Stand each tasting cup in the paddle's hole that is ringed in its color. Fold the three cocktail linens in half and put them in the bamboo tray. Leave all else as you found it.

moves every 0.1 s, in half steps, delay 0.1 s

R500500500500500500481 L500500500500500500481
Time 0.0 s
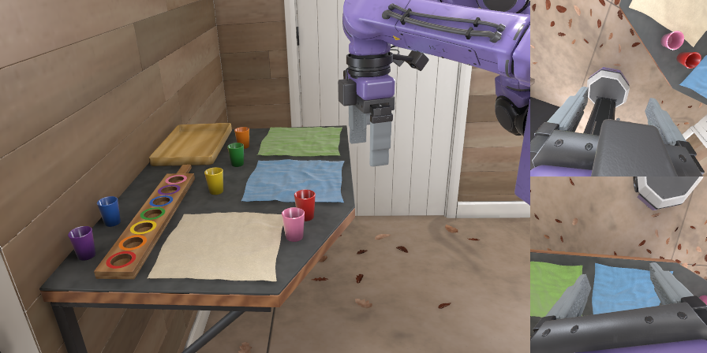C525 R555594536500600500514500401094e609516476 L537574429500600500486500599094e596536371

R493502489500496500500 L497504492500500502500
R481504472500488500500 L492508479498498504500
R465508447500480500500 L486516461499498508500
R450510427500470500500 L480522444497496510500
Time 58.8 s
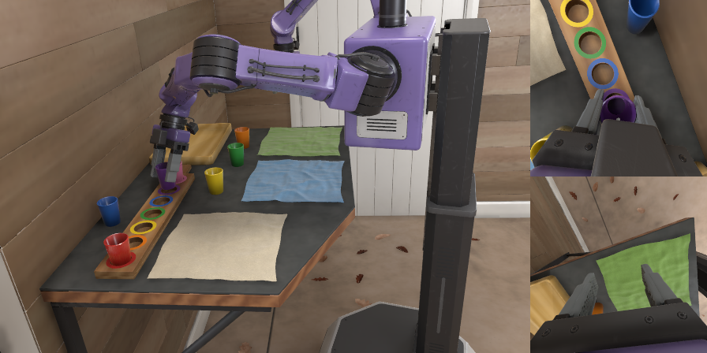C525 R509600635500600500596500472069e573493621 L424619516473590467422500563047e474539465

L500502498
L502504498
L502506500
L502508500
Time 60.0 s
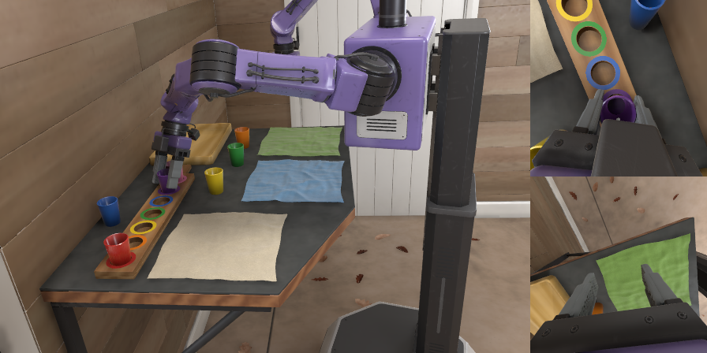C525 R509600635500600500596500472069e573493621 L424624516473591467422500563047e474541465

hold
hold
L500500500500500500521
hold
hold
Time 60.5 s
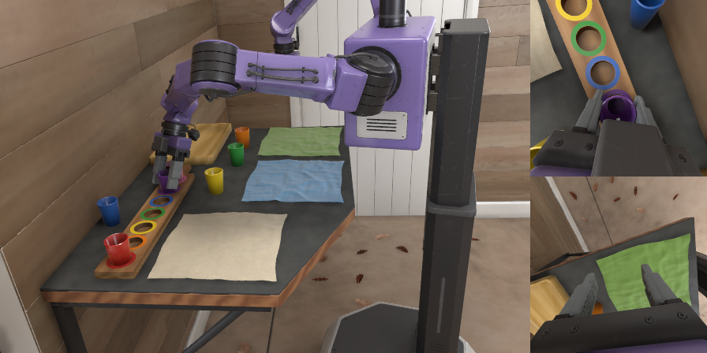C525 R509600635500600500596500472069e573493621 L424624516473591467422500563064e474541465

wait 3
L500482500
L500460500
L500432500
L500418496
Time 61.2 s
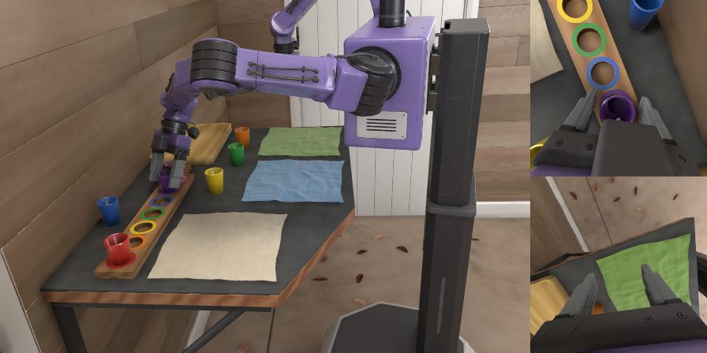C525 R509600635500600500596500472069e573493621 L424621516473591467422500563068e474540465

L493428489500508500500
L484448480500520500500
L477474470500530500500
L472488465500536500500
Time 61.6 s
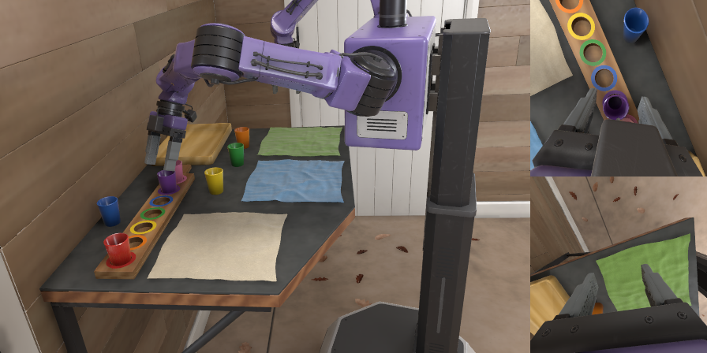C525 R509600635500600500596500472069e573493621 L423609515472591468425500566068e477534461

L470496461500538500500
L470498461500538500500
L470500461500538500500
L472500461500538500500
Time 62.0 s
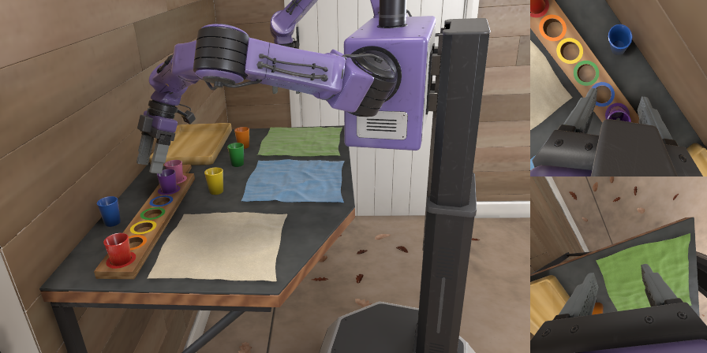C525 R509600635500600500596500472069e573493621 L418608508465591476442499581068e479533453

L472500461500538500500
L472500461500538500500
L472500461498538500500
L470500461498538500500
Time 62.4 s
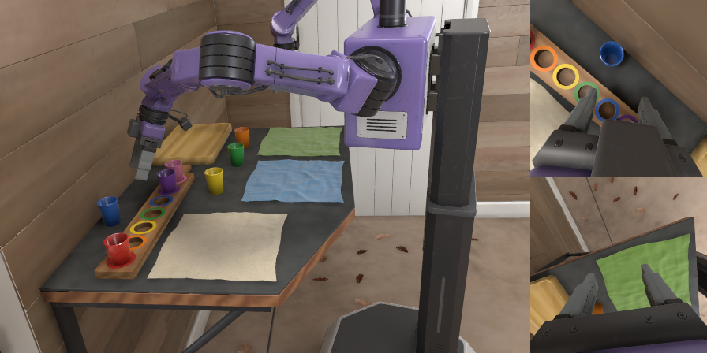C525 R509600635500600500596500472069e573493621 L413608501461591484462500593068e482535444

L472500463500538500500
L470500463500538500500
L472502465500540500500
L471508467500538500500
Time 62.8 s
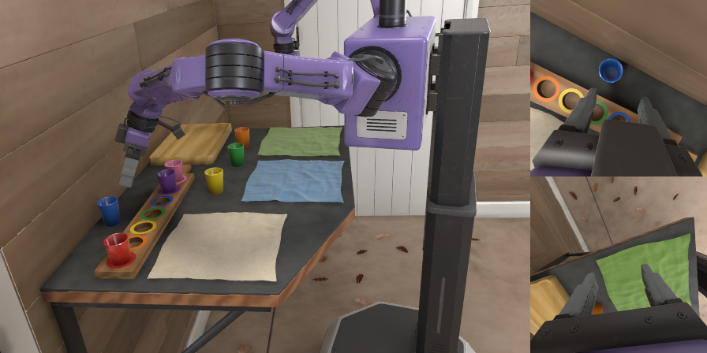C525 R509600635500600500596500472069e573493621 L408608495459591494485500599068e485538437

L467522471500526500500
L462538478500514500500
L464542485
L473538491
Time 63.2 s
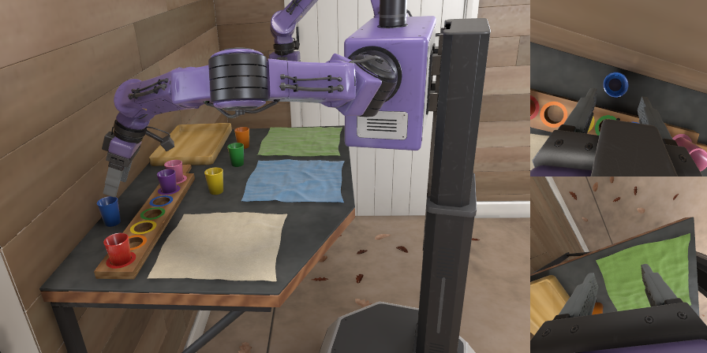C525 R509600635500600500596500472069e573493621 L402611489458591501502500600068e486541435

L483522496
hold
hold
hold
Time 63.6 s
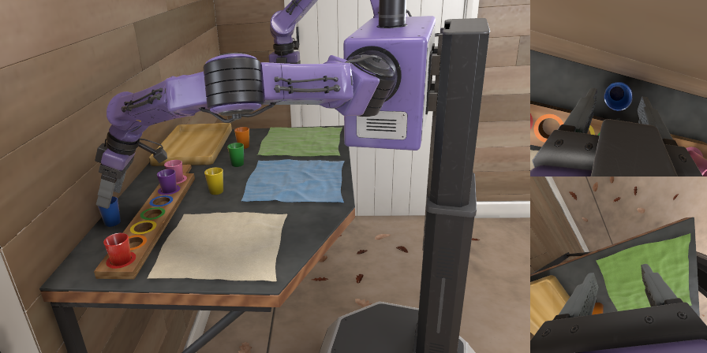C525 R509600635500600500596500472069e573493621 L398616488458591501503500600068e484543437

hold
L496510500
L490524499
L482540500
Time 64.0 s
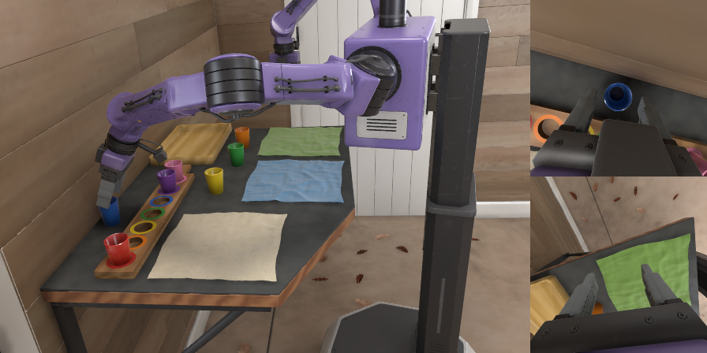C525 R509600635500600500596500472069e573493621 L398617488458591501503500600068e484543437

L478550500
L480546500
L486534501
L492518501e496518502
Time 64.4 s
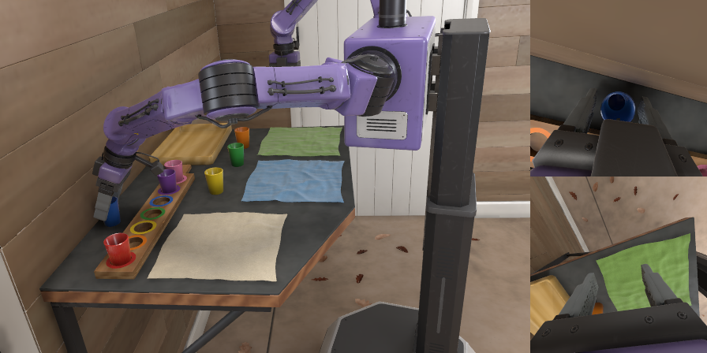C525 R509600635500600500596500472069e573493621 L395625488458591501503500600068e481546440

L496506500500500502500e500510498
hold
hold
hold
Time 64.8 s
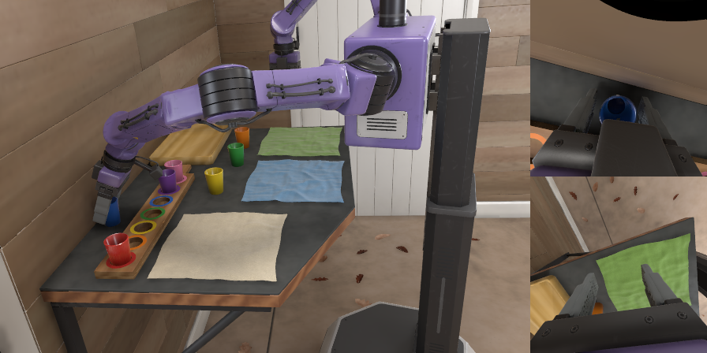C525 R509600635500600500596500472069e573493621 L394626488458591501503500600068e480548441

L500500500500500500497
hold
L502500500500500500497
hold
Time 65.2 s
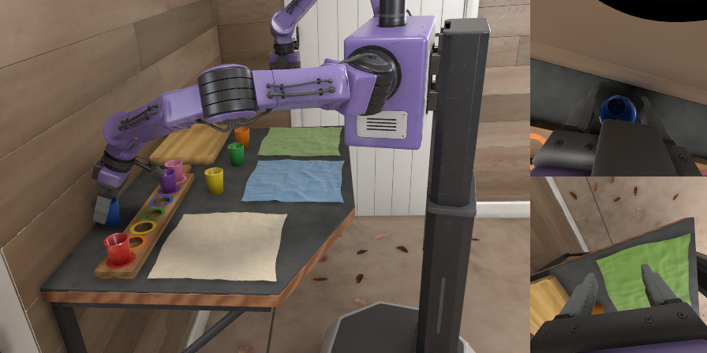C525 R509600635500600500596500472069e573493621 L394626488458591501503500600062e480548441

L500500500500500500497
hold
L500500500500500500497
hold
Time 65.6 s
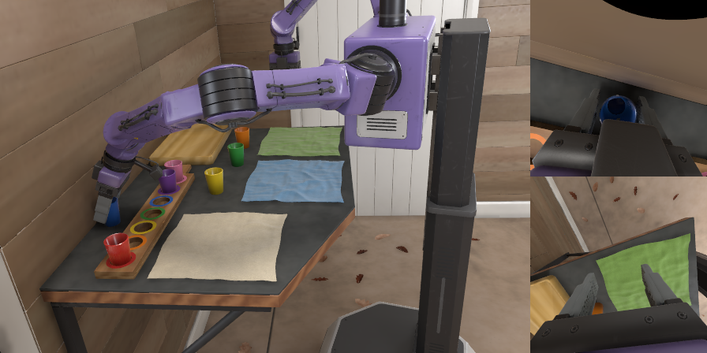C525 R509600635500600500596500472069e573493621 L394626488458591501503500600059e480548441

L500498500500500500497
hold
L500498500500500500497
hold
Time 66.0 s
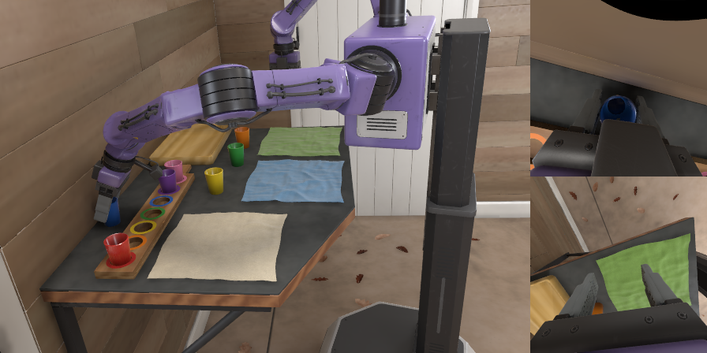C525 R509600635500600500596500472069e573493621 L394626488458591501503500600050e481548441

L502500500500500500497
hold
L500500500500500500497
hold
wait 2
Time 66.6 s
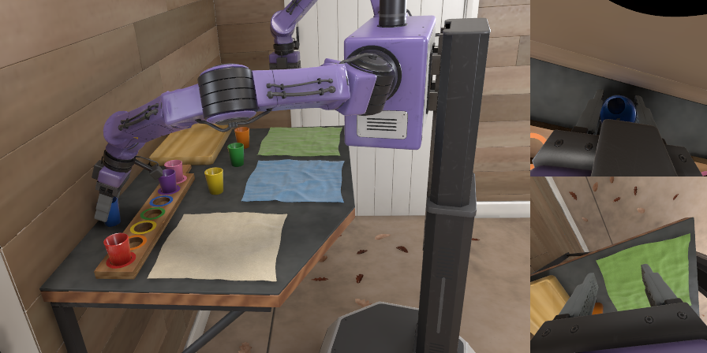C525 R509600635500600500596500472069e573493621 L394626488458591501503500600048e481548441

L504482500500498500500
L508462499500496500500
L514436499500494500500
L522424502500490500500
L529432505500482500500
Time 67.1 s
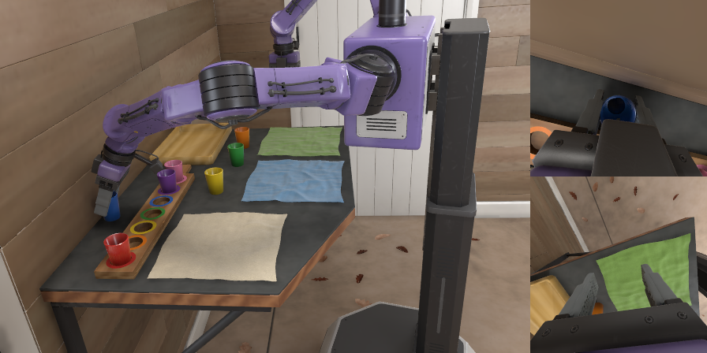C525 R509600635500600500596500472069e573493621 L395621488458591500501500600048e482545439

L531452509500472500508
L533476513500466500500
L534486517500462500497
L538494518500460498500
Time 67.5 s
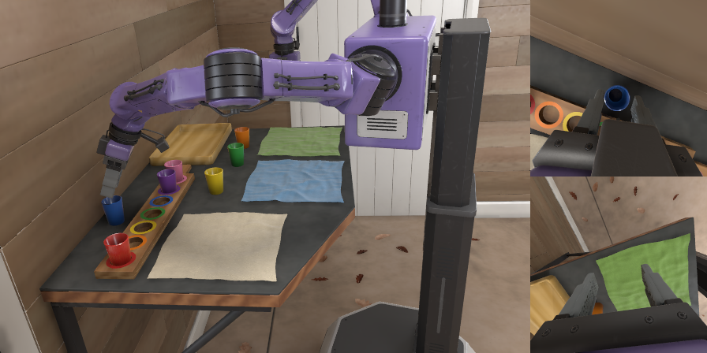C525 R509600635500600500596500472069e573493621 L400611489458590495487500599046e484540438

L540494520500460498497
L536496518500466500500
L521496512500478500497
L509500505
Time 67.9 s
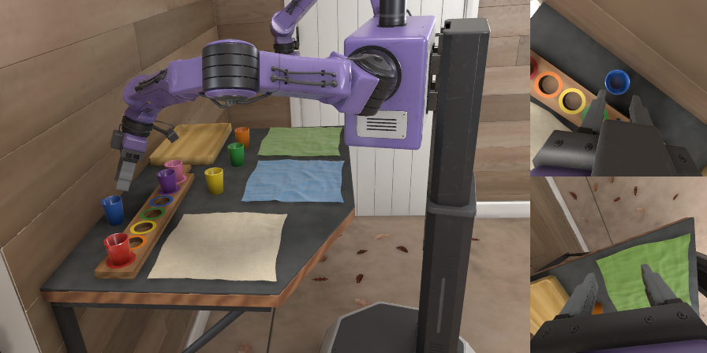C525 R509600635500600500596500472069e573493621 L407610493460591485464500593040e483537441

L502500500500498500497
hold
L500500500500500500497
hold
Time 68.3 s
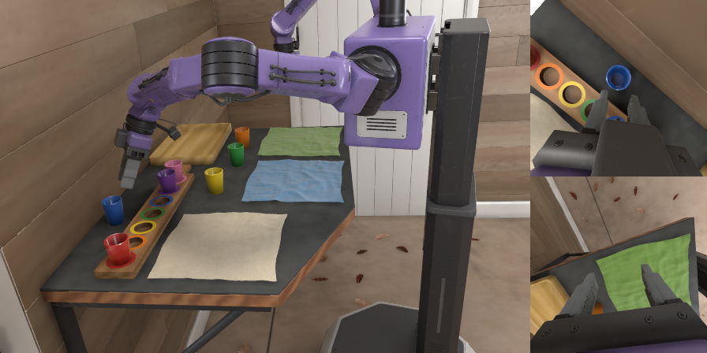C525 R509600635500600500596500472069e573493621 L408610493461590483460500592034e482537442

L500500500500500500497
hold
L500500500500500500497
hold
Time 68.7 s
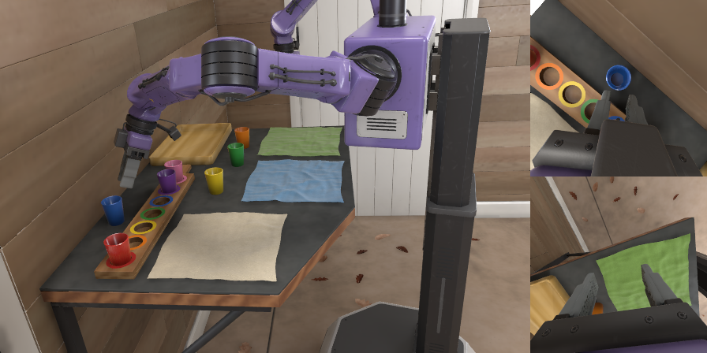C525 R509600635500600500596500472069e573493621 L408610493461590483460500592028e482537442

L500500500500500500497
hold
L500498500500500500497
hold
